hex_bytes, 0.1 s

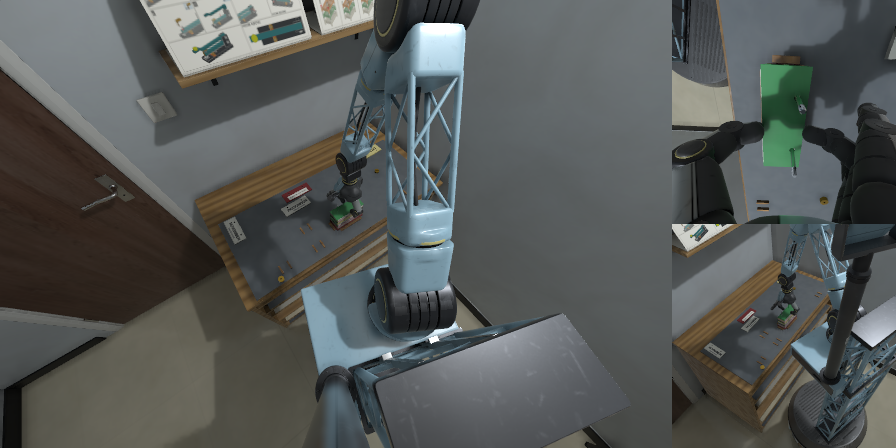R 52 830 571, 0 100 0, -58 0 82, 47, tips 0 -37 159, 30 104 173, 0 33 161, -30 97 176. Base. Camera 1736, 0 86 50, 100 0 0

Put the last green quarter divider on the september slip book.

800800800800800800A978007F281C80084E7C780081E8258008777BE800800800
